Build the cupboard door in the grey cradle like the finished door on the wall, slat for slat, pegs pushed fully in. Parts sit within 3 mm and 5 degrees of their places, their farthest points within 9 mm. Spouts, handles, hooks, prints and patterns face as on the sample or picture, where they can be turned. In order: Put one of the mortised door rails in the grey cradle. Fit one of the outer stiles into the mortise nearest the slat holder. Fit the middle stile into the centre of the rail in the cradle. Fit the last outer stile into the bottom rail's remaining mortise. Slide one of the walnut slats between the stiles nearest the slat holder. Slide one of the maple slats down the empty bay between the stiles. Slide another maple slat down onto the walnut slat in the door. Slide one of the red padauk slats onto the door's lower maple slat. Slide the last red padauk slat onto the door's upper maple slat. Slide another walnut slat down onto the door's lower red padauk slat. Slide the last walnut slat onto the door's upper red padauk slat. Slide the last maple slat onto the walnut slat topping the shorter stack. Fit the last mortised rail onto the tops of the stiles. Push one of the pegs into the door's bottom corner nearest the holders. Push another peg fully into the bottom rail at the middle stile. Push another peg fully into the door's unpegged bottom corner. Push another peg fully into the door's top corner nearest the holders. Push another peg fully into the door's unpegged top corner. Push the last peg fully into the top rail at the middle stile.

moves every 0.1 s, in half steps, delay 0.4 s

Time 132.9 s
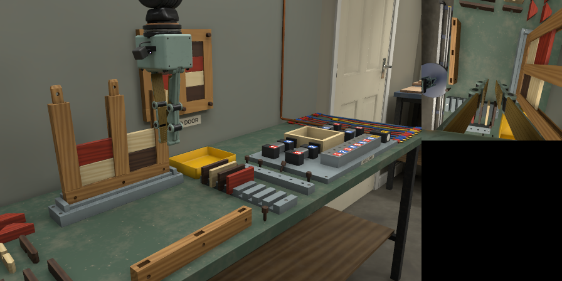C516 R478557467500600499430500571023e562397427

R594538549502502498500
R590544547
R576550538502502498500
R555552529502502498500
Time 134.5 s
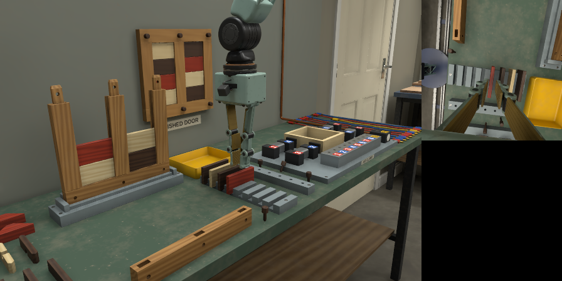C516 R520580488499600500432500573023e573398446

R502526498502500498500
R500518498
R498514500
hold
R500502500
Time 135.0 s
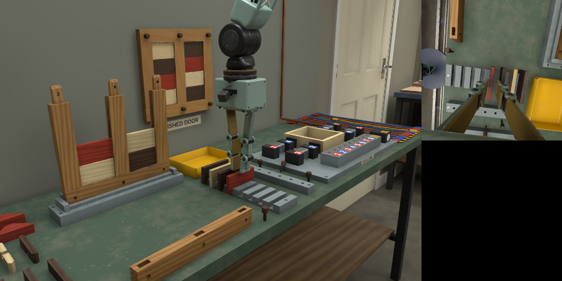C516 R521585488500600500432500574023e570401448

hold
hold
R500500500500500500477
hold
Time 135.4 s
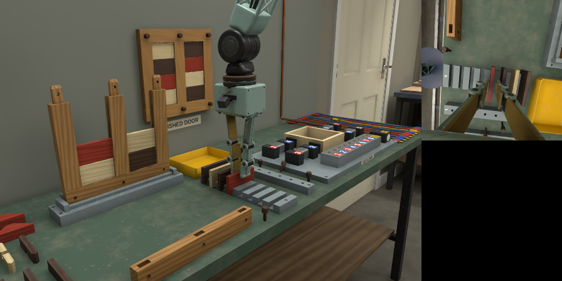C516 R520587488500600501432500574023e569403448

hold
hold
hold
hold
R500496500
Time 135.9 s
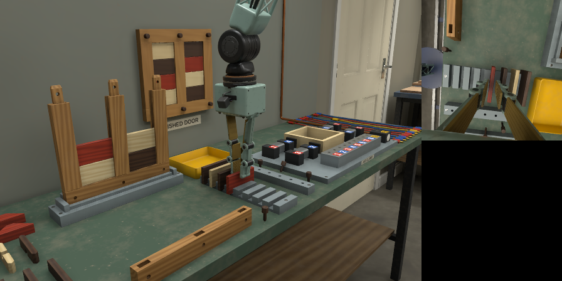C516 R520587487500600501432500574012e569403448

R500480500
R500458500
R496430500
R490410499
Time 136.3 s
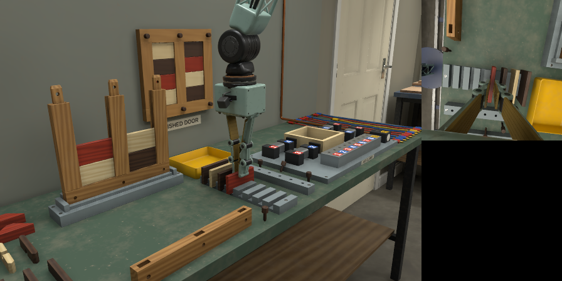C516 R520587487500600501432500574010e569402448

R478400501
R466400500
R454404502498498498500
R446406501
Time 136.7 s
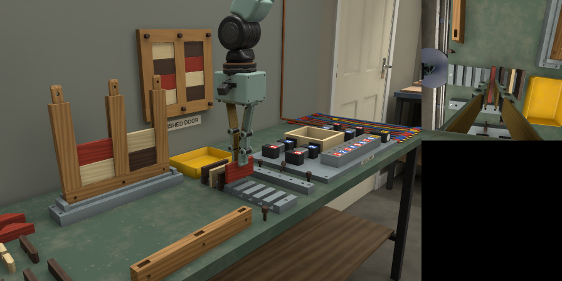C516 R519574487500600501432499574010e576395443

R438412503
R430418500498500500500
R424422500498498500500
R420426502
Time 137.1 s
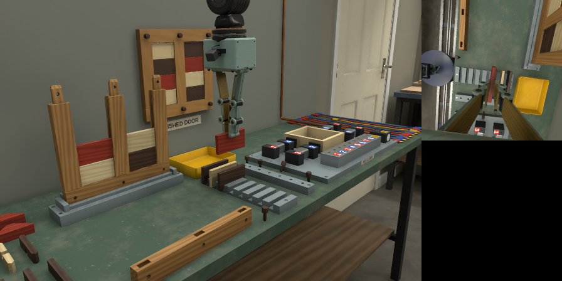C516 R511553488501600501432500573010e580388435

R420428502
R420428502
R420428504
R418430504
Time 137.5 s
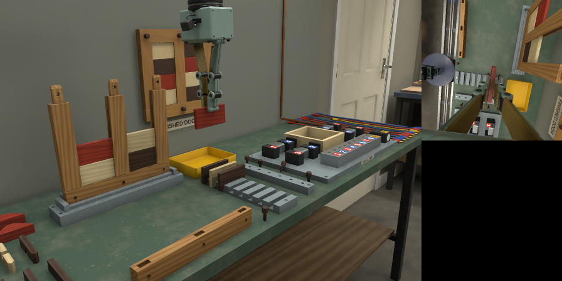C516 R493533488502600500431501573010e577389432

R416430502
R416430504
R416434506
R415442508
